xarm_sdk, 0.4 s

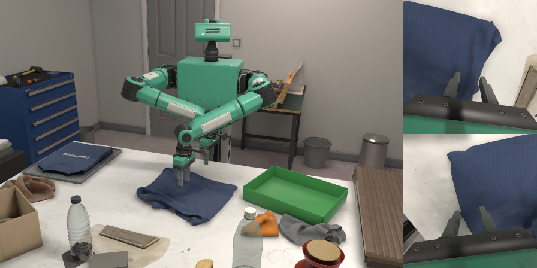R 422 87 942, -2 -1 -100, 98 -22 -1, 42. L 657 39 944, 0 -1 -100, 98 -21 0, 42. Base. Camera 2008 465 1687, -91 -24 -35, -26 97 2
right.set_servo_cartesian([421.7, 87.2, 942.3, -179.2, 0.8, 77.2])
right.set_gripper_position(325)
left.set_servo_cartesian([657.0, 38.9, 943.8, -179.9, 0.5, 78.0])
left.set_gripper_position(323)
base.move(0.0, 0.0, 0.0)

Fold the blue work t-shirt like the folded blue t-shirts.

right.set_servo_cartesian([423.8, 95.6, 942.5, -179.3, 0.5, 77.2])
left.set_servo_cartesian([658.8, 48.1, 943.7, -179.8, 0.3, 78.0])
